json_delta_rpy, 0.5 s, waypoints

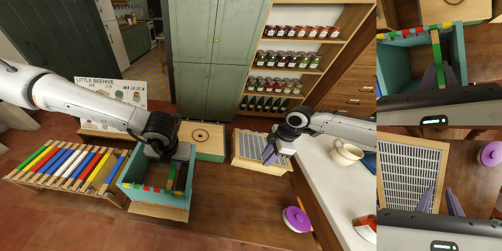R 463 -360 133, 1 0 -100, -97 26 -1, 38. L 394 54 205, 20 -3 -98, -14 -99 0, 25. Base. Camera 152 0 652, 72 0 -69, 0 -100 0

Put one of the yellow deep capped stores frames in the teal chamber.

{"right": {"position": {"x": 0.1, "y": 0.0, "z": 0.0}}, "left": {"position": {"x": 1.1, "y": 27.5, "z": 43.9}}}
